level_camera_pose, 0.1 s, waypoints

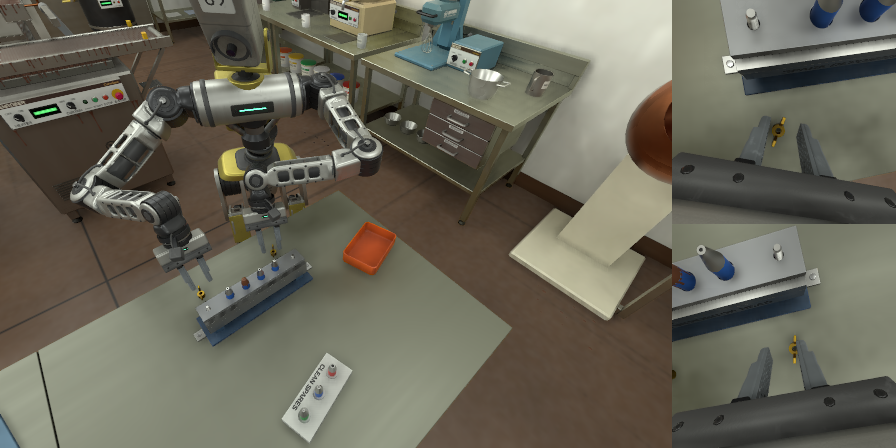R -312 678 430, 22 94 -26, -77 0 -64, 31. L -156 697 561, 11 94 -32, -95 0 -33, 34. Base. Camera 741, 3 73 68, 100 -4 0
R422669358522594474423500436031 L461674390511594468405500467034 B500500500

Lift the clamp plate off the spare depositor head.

R426657359522594473422500438031 L461663384505594467401501487034
